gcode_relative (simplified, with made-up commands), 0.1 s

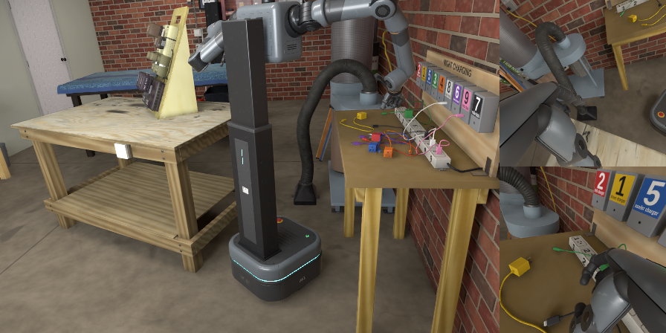R 455 -368 965, 3 47 -88, 100 -7 -1, 16, tips 17 23 108, 26 67 109, 6 44 75, -13 40 66. L 181 521 1162, -21 -4 -98, -92 34 18, 71, tips 17 13 122, 29 -104 124, 6 -44 75, -13 -40 67. Base. Camera -1113 -1315 1438, 55 74 -39, 78 -62 -8

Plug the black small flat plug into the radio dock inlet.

T1 G91 G1 X-3.8 Y2.1 Z-8.7 A-1.1 B0.9 C5.1 S13.3
